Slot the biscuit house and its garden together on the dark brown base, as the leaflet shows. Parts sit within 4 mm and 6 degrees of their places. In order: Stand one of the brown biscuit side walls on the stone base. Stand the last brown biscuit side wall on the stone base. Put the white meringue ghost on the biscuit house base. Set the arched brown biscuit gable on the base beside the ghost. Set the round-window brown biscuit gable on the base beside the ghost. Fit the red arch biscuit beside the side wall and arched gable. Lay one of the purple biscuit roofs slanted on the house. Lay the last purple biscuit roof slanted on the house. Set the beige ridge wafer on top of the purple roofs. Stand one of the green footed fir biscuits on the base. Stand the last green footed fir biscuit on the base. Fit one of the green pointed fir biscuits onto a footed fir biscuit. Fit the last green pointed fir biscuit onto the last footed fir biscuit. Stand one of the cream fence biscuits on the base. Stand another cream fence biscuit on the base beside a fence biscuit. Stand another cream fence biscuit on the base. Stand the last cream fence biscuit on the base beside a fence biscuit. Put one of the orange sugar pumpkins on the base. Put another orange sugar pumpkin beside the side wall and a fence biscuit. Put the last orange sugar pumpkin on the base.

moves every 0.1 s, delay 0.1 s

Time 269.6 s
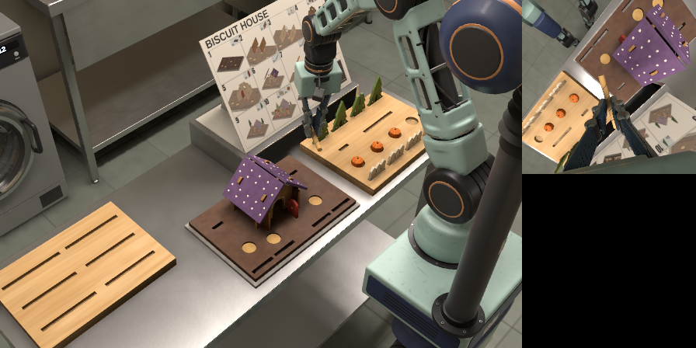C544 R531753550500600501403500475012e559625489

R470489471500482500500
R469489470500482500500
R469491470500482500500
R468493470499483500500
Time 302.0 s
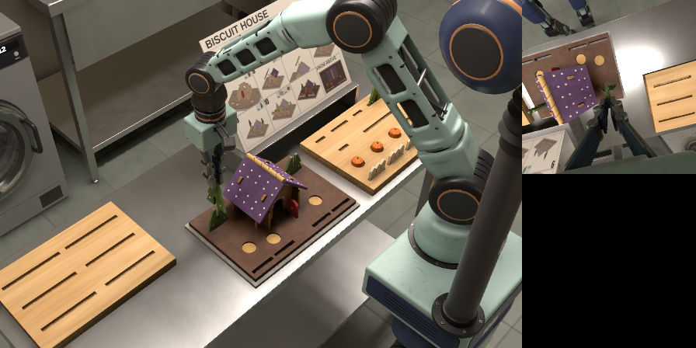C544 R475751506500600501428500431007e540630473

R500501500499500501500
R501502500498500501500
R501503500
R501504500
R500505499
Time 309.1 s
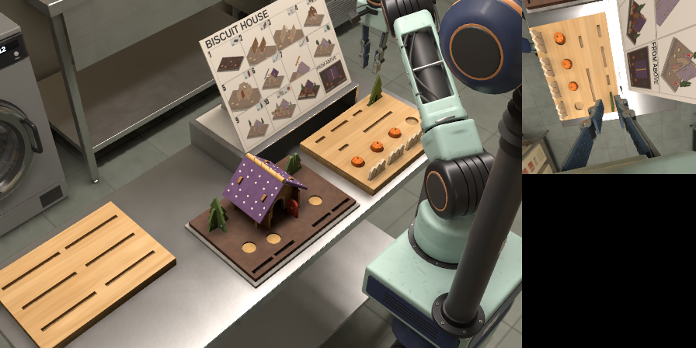C544 R577752617501600500425501566026e571660530

R519519520
R508518509
R501511503502500500500
R500506502
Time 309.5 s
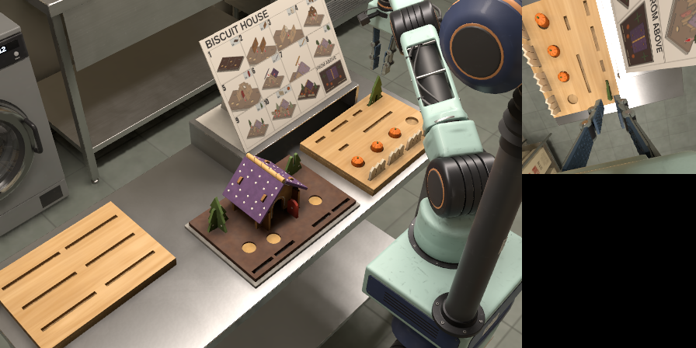C544 R583760625501600500429501570026e579675538

hold
R500501500
hold
hold
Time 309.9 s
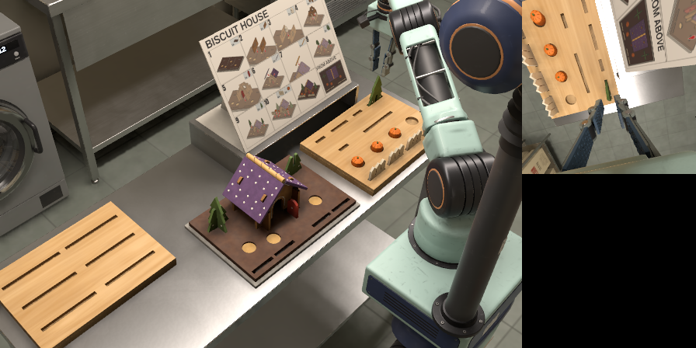C544 R583760625501600501429500571026e578675538

hold
R500508499
R500515499
R499520499499500500500
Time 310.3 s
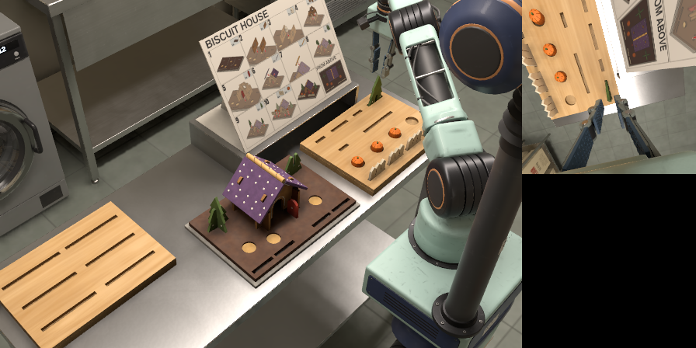C544 R583763625501600501429500570026e578675538

R499520500
R500515500
R501507500
R500501500
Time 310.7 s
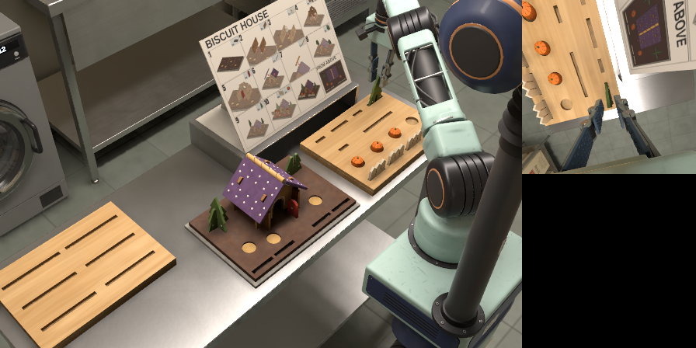C544 R583770625501600500429501570026e578679539

hold
R500500500500500500482
R500500500
hold
hold
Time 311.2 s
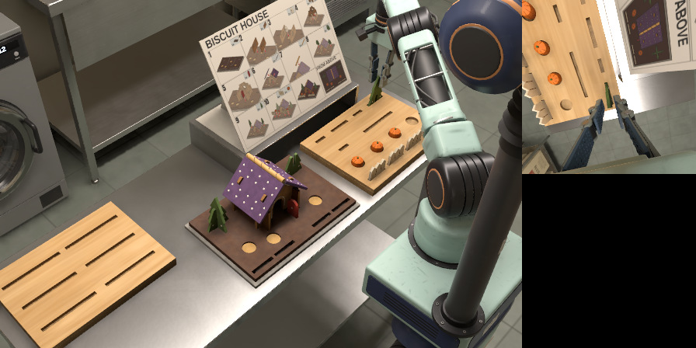C544 R583770625501600500429500570020e578679539

hold
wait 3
R500496500
R500490500
R499481498
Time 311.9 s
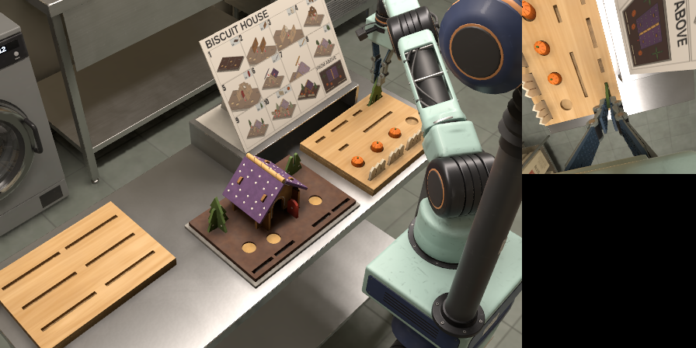C544 R583769624501600500429501570007e578679539

R496475495500498500500
R488474487500492500500
R480478477500487500500
R475484471500483500500
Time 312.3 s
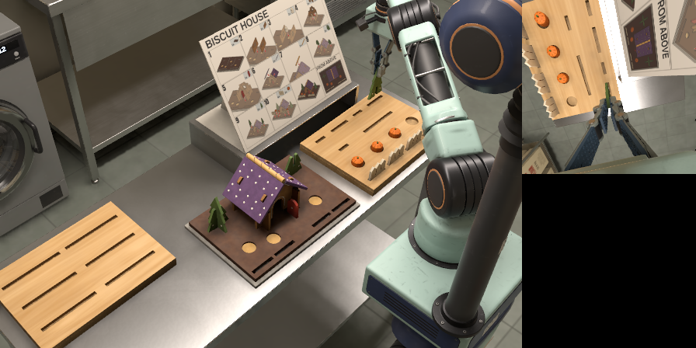C544 R581760622501600500425500567007e576670535

R474489470500481500500
R474492470499481500500
R474493470499481500500e484475478
R474494469499481500500e485476478
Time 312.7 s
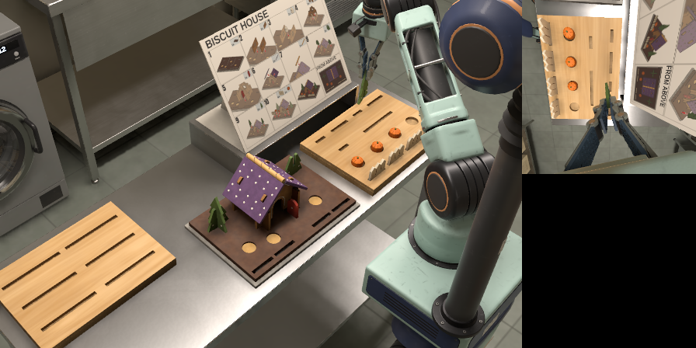C544 R570754609500600501410500544007e569653525

R474493469499482500500e490477479
R474493470499482500500e493479479
R474494470499481500500
R474494470500481500500
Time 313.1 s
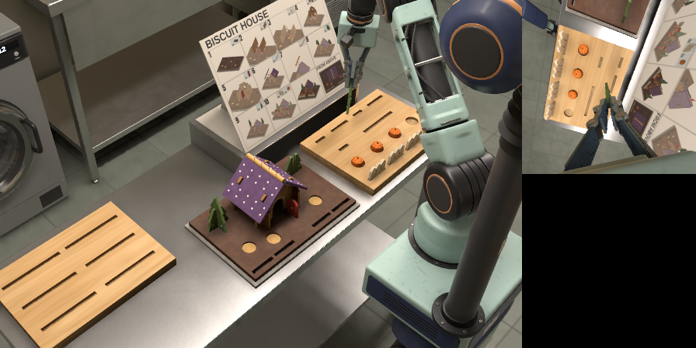C544 R559751596500600501402500517007e564643515

R474493470500481500500
R475493470499482500500
R475494470499482499500
R475494470499481500500
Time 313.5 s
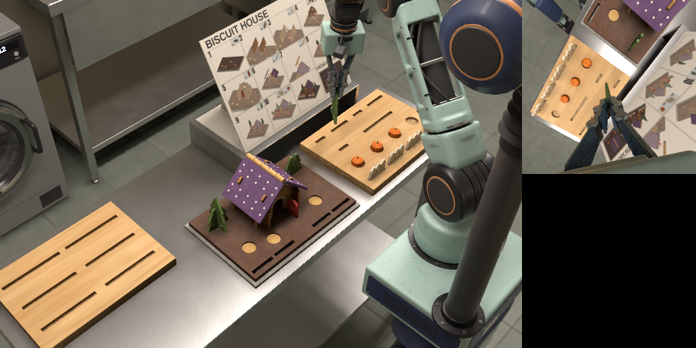C544 R548748582500600501401500488007e562635506

R473493469499481500500
R475493470500482500500
R474494470500481500500
R474495470499481500500
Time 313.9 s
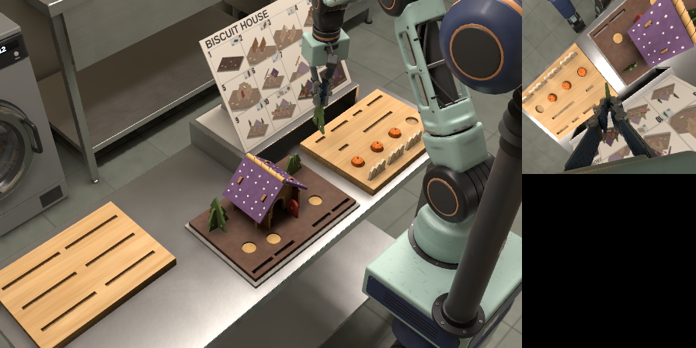C544 R536746569500600501408500461007e562629497

R474498470499482500500
R475504471500484500500
R478510474500486500500
R485514483499491500500
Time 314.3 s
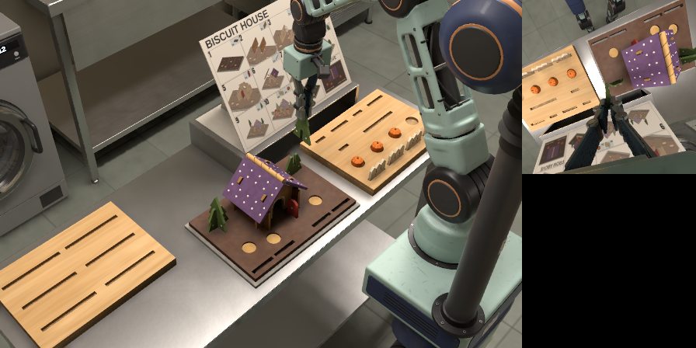C544 R525745555500600501422500438007e561625490

R493514492
R498511497
R500506499
hold
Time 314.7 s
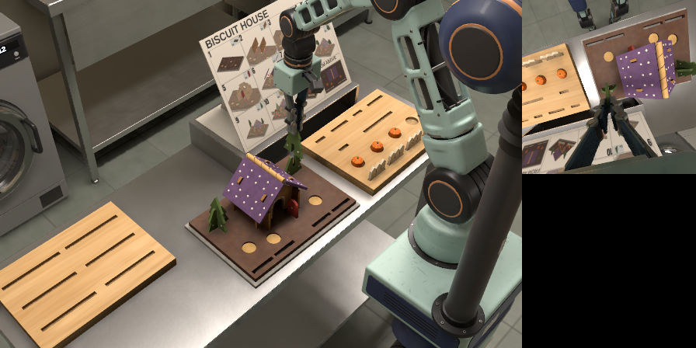C544 R521751551500600500427500432007e559626491

R500501501
hold
R500500500
hold
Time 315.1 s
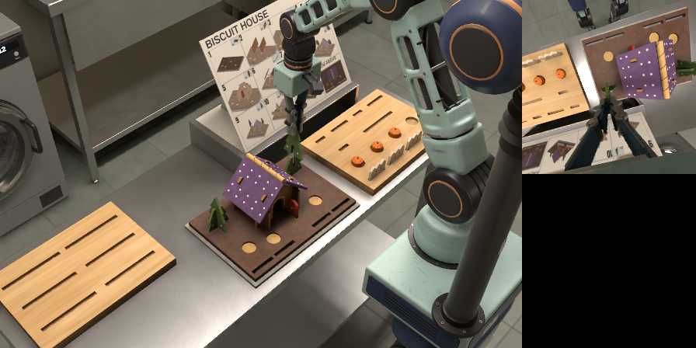C544 R521751551500600500427500432007e558627491

hold
hold
R500500500500499500500
R501501500
R501503500
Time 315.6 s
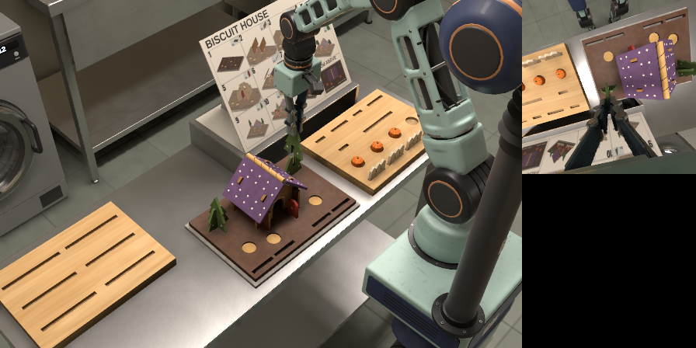C544 R521751551500600500427500431007e558627491

R500504500
R500505500
R500505500
R500505500
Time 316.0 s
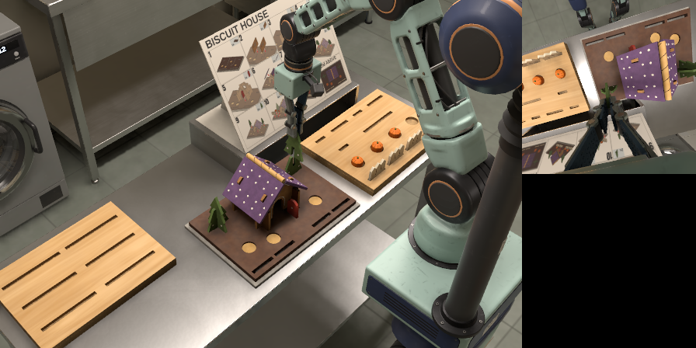C544 R521753550500600500428500431007e558627492

R500505500
R500506500
R500506500
R500506500
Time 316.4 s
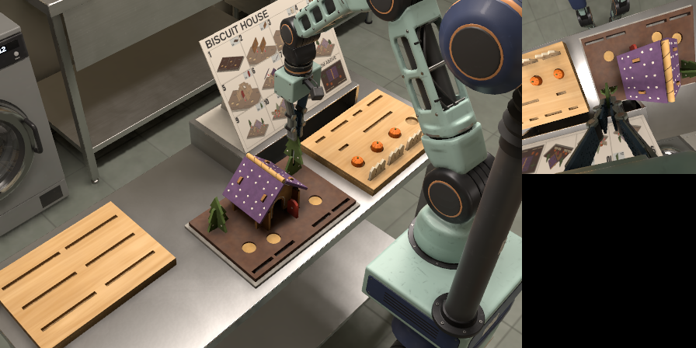C544 R522755550500600500428500431007e557628493

R500505500
R500505500
R500505500
R500506500
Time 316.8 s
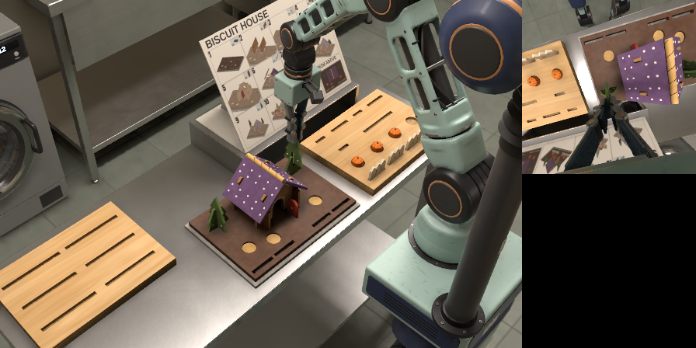C544 R522758550500600500428500431007e557629494

R500506500
R500506500
R500505500
R500505500
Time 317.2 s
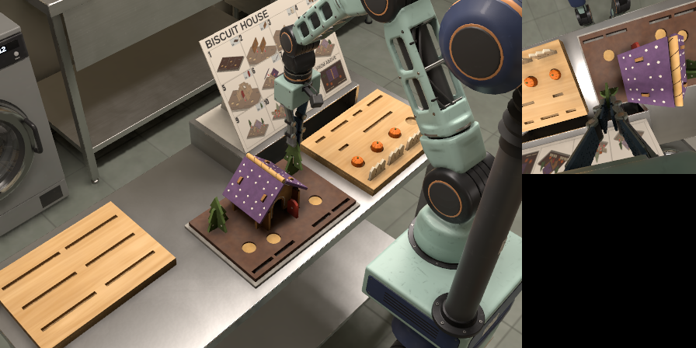C544 R522760550500600500428500431007e556630495

R500506500
R500506500
R500505500
R500505500
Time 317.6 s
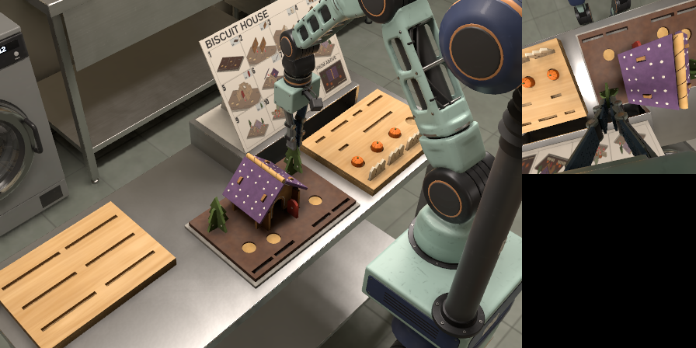C544 R522763551500600500428500431007e555631496

R500506500
R499506500
R499505500
R500505500
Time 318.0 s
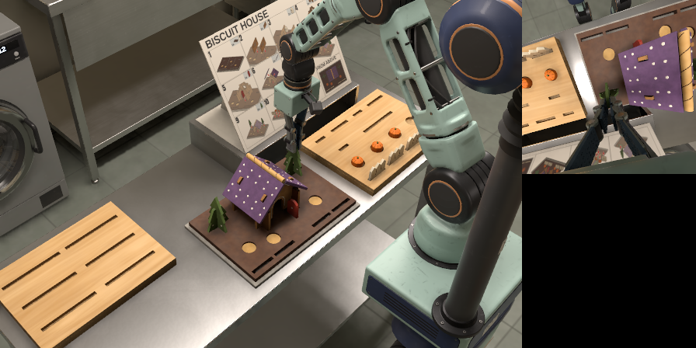C544 R522765551500600500428500431007e554632497

R500506500
R500505500
R500503500
hold
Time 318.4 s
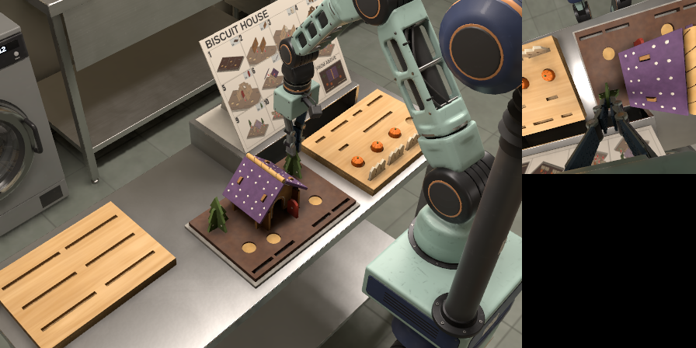C544 R521768551500600500428500431007e553633498

hold
R500500500
hold
hold
R500500500500500500510
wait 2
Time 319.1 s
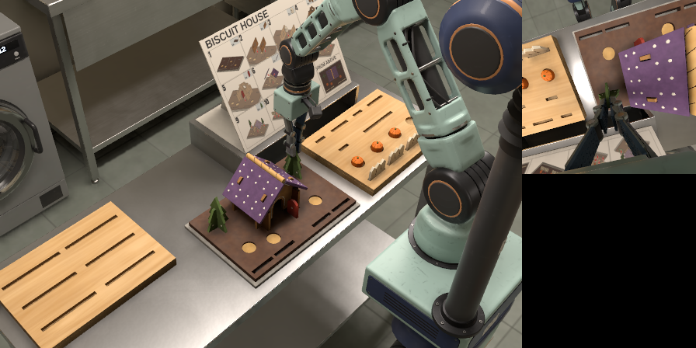C544 R521768551500600500428500431008e553634498

hold
hold
hold
R500496500
R500491500
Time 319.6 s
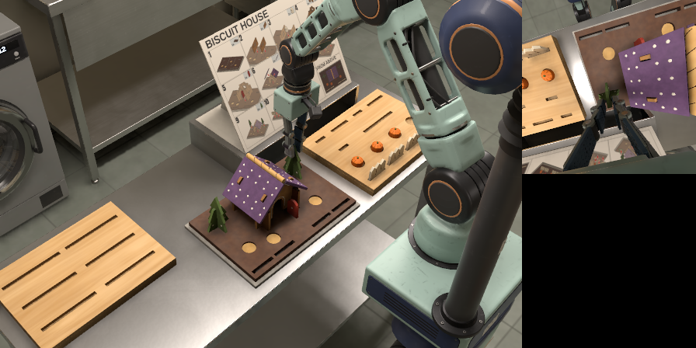C544 R521768551500600500428500431017e553634498

R500482500
R502476500500501500500
R509476499500506500500
R516481499500512500509
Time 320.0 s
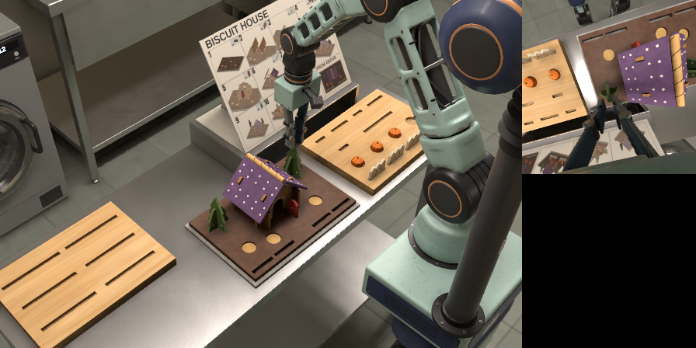C544 R522759551500600500426500432017e556630495

R520489499500516500500
R522496499499518500500
R523500499499518500500
R524502500500518499500
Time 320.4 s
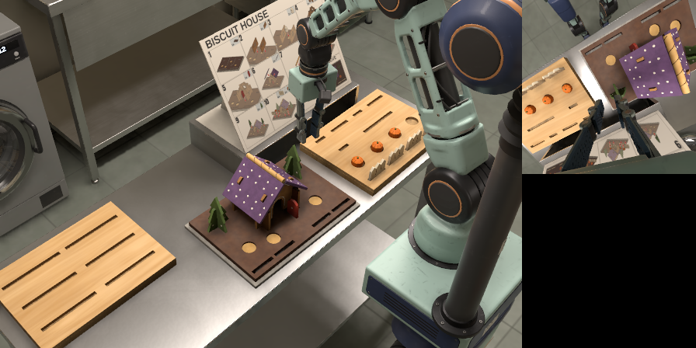C544 R531755550499600500412499452026e560626491

R523503499500518499500
R523504499500519500500
R523504499500519500500
R523504499500518500500
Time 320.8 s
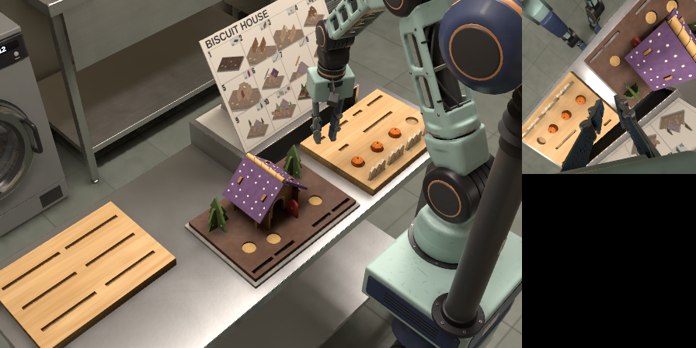C544 R541757550500600500402500479026e562625490

R523504499500518500500
R523504500500519500500
R523504500500519499500
R523504499500518499500
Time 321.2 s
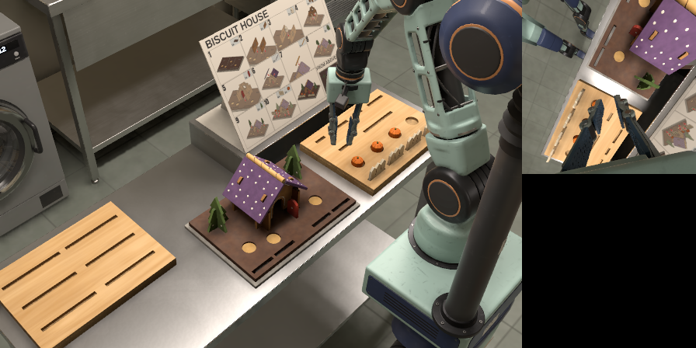C544 R552758550500600501400500507026e565624490

R523505498500518500500
R523505499500519500500
R523506500500519500500
R522507499500518500500
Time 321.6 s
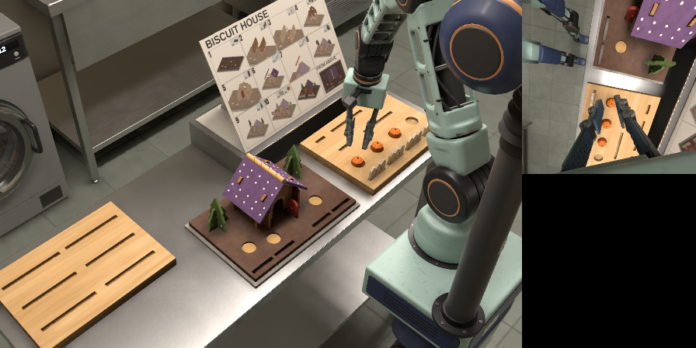C544 R562760549500600501406500535026e566624491

R521508499500518500500
R520510499500518500500
R520514499500518499500
R517517500500517499500
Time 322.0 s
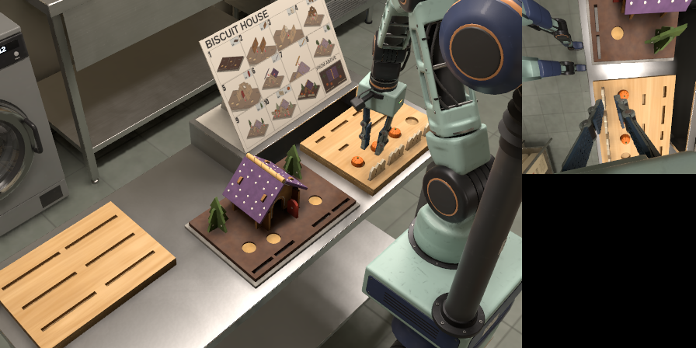C544 R571765549500600501420500559026e567625493

R511517500500512500500
R506515500500506500500
R502510499
R500505500
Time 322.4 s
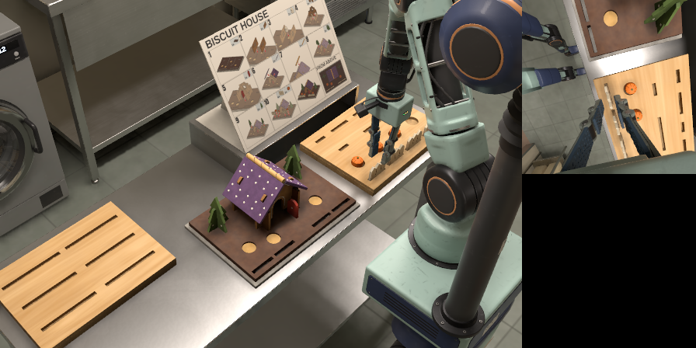C544 R576772549501600500430500571026e567628499

R500502500
hold
hold
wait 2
R500506500
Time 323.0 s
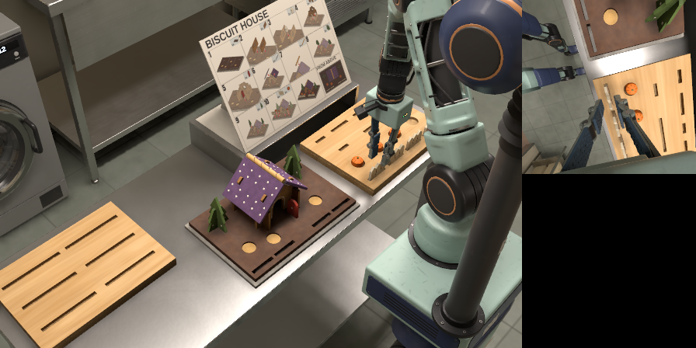C544 R576772549501600501429500571026e566629500

R500512500
R500516500
R499515500
R499510500
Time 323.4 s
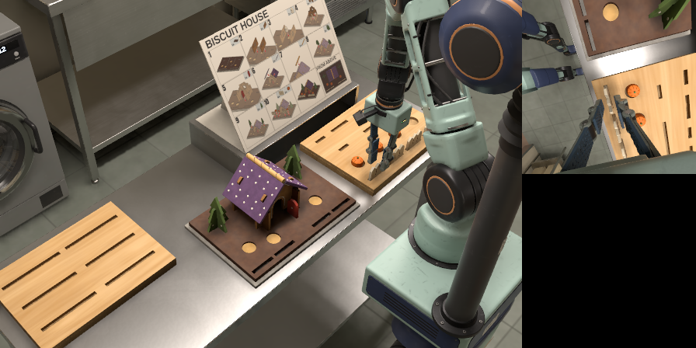C544 R575778549501600500429500571026e566631503

R500505500
hold
hold
hold
R500500500500500500482
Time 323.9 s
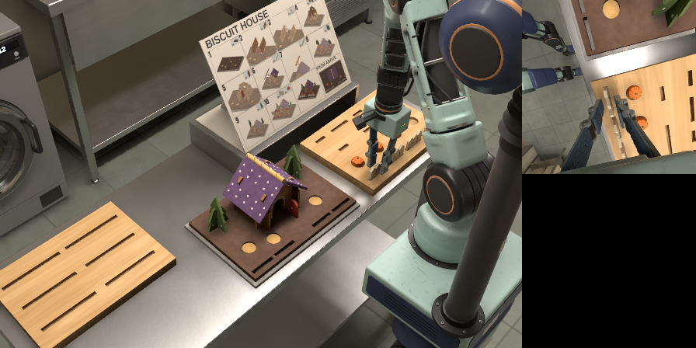C544 R575780549501600501429500571026e566633505

hold
hold
hold
hold
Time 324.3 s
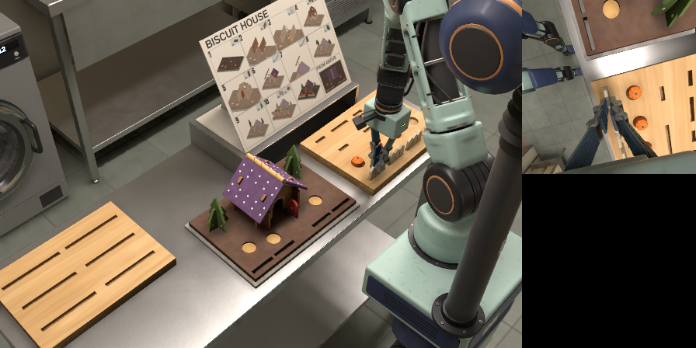C544 R575780549501600501429500571007e566633505

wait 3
R500496500
R500491500
R499482498
R496476495
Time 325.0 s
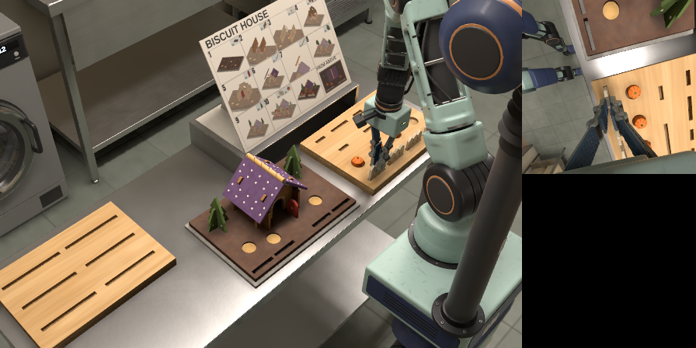C544 R575778549501600501429500571007e566632504

R486477486
R475482477
R467490468
R463496463
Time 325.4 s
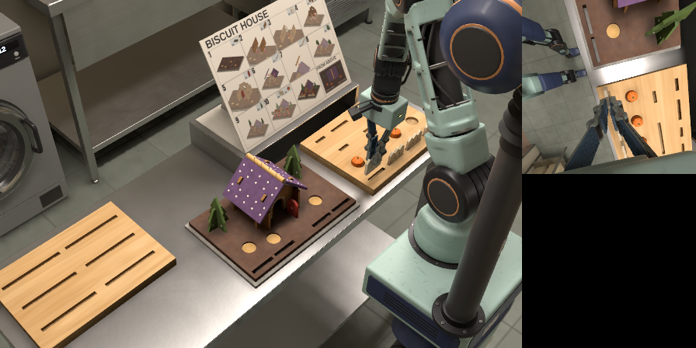C544 R569769543500600501429500571007e565625493

R461500462
R461500463
R461500462499501500500
R462500462
